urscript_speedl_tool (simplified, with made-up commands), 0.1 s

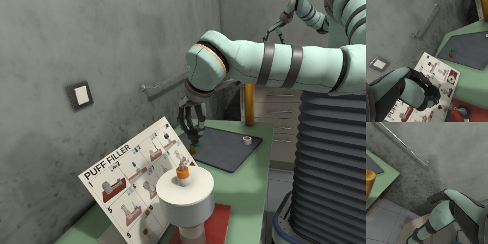R 478 91 1163, 0 100 0, -74 0 68, 81, tips 13 -10 103, 18 89 104, 3 90 105. L -1 214 460, 0 100 1, 59 1 -81, 26, tips 14 -20 104, 20 -58 105, 3 -60 105. Base. Camera 489, -5 38 92, 99 13 0

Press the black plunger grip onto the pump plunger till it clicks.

right: speedl(in_tool([0.000, 0.000, 0.000, 0.00, 0.00, 0.00]), a=5)
right: rq_move(0)
right: set_thumb([0.000, 0.000, 0.000])
right: set_index([0.000, 0.000, 0.000])
right: set_middle([0.000, 0.000, 0.000])
left: speedl(in_tool([-0.186, 0.129, -0.074, 0.02, -0.03, -0.48]), a=5)
left: rq_move(219)
left: set_thumb([0.000, 0.000, 0.000])
left: set_index([0.000, 0.000, 0.000])
left: set_middle([0.000, 0.000, 0.000])
set_base([0.000, 0.000, 0.00])
